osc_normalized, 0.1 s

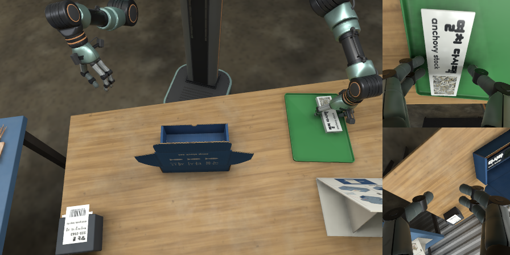R 567 -143 227, 30 29 -91, 5 94 32, 43, tips 0 -31 145, 12 30 146, -12 29 146. L 321 666 23, -16 -6 -99, 35 -94 0, 73, tips 0 46 145, 12 -45 147, -12 -44 147. Base. Camera 947 347 922, -40 -18 -90, -32 95 -5

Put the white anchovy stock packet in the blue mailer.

[0.000, 0.000, 0.000, 0.000, 0.000, 0.000, 0.31, 0.000, 0.000, 0.000, 0.000, 0.000, 0.000, 0.000, 0.000, 0.000, 0.000, 0.000, 0.000, 0.000, 0.000, 0.000, -0.15, 0.000, 0.000, 0.000, 0.000, 0.007, 0.000, 0.000, 0.000, 0.000, 0.000, 0.000, 0.000]
